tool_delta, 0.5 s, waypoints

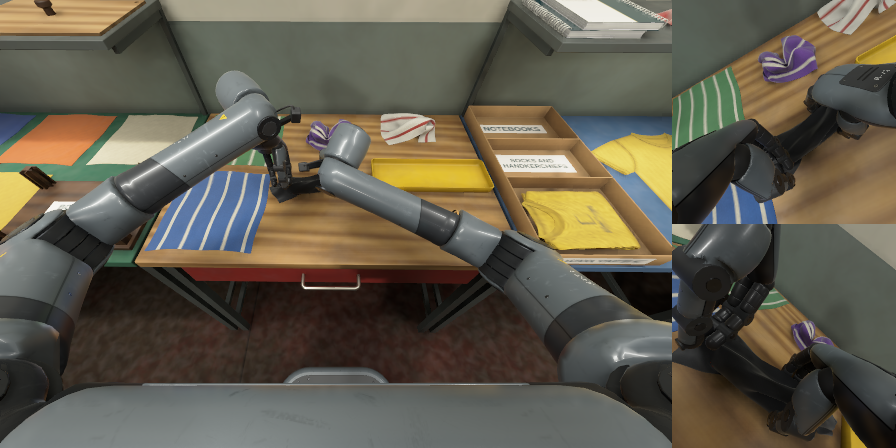R -18 506 498, -2 100 0, -19 0 98, 40, tips 16 18 124, 26 76 125, 6 75 125, -15 70 121. L -127 460 452, 15 88 -45, 6 -46 -89, 3, tips 17 -37 123, 24 -57 124, 6 -57 124, -14 -57 121. Base. Head 0 55. Camera 1304, 0 82 57, 100 0 0

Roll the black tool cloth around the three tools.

R500500500500500500483t503526494i499485497m500492498r500497499 L500500500500500500499t500500500i500500500m500500500r500500500 B500500500
